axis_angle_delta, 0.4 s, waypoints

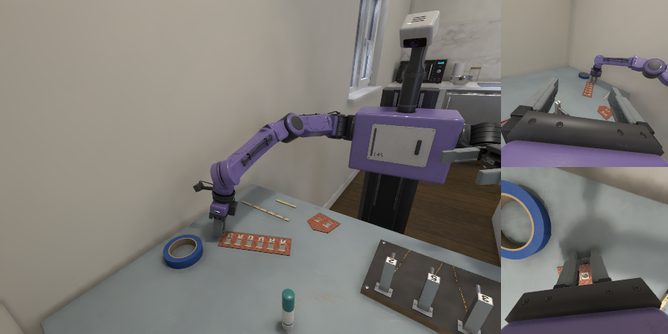R 678 -448 16, 8 -18 -98, -93 -36 -1, 24. L 512 119 289, 48 -87 -7, -88 -48 -1, 94. Camera 1126 -15 514, -76 -50 -41, -53 84 -5

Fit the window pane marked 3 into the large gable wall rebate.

right position: 0.0 0.0 0.1; rotation: -0.62 -0.78 0.04 0.9; gripper: 2.1
left position: 0.0 0.0 0.0
